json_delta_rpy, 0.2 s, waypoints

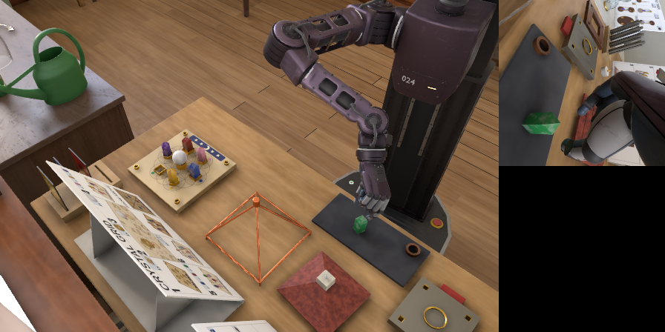R 486 37 93, 36 -19 -91, 48 88 0, 20, tips 12 16 104, 13 62 105, 5 37 62, -8 34 55, -18 32 50. Base. Camera 1073 186 881, -52 -42 -75, -59 81 -5

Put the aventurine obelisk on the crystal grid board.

{"arm": {"position": {"x": -1.3, "y": 4.2, "z": -11.4}, "rotation": {"roll": 0.0, "pitch": -0.1, "yaw": 0.3}, "grip": 0.26, "thumb": {"thumb_x": 0.1, "thumb_y": 0.1, "thumb_z": 0.0}, "index": {"index_x": -0.1, "index_y": 0.6, "index_z": 0.1}, "middle": {"middle_x": 0.5, "middle_y": 0.2, "middle_z": 0.5}, "little": {"little_x": 0.2, "little_y": 0.0, "little_z": 0.1}}}
